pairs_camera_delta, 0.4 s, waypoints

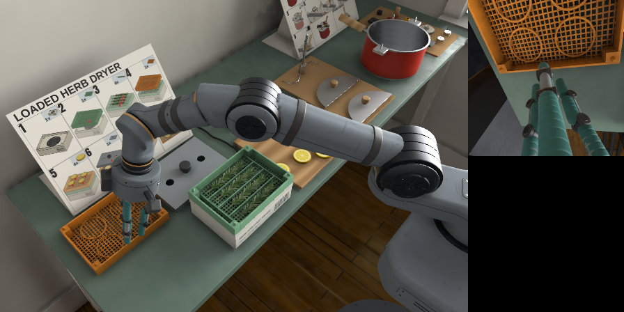R -242 178 943, -20 80 57, 20 -53 82, 30. Base. Camera 888, 0 -67 -74

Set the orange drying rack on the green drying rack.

position x=+0 y=+26 z=+32 rotation rx=+0.0 ry=+0.0 rz=+0.0 | base forward=+0 left=+0 turn_left=+0.0
